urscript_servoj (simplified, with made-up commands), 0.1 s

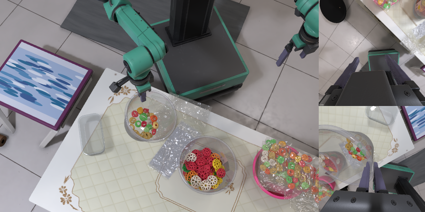R joints -23 43 17 125 47 -100 -83, 327 -386 257, 4 1 -100, -99 -10 -4, 10. L joints 61 52 -77 128 70 -93 74, 389 127 308, 0 0 -100, 0 -100 0, 80. Torso joints 592. Camera 753 -494 1282, -34 14 -93, 35 94 1
right: servoj([-0.4089, 0.7586, 0.2929, 2.1806, 0.8268, -1.7525, -1.4435])
right: rq_move(224)
left: servoj([1.0628, 0.9023, -1.3450, 2.2293, 1.2176, -1.6163, 1.2842])
left: rq_move(0)
set_torso([0.592])

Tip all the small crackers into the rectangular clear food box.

right: servoj([-0.4664, 0.8098, 0.3421, 2.0927, 0.7911, -1.7064, -1.5576])
right: rq_move(231)
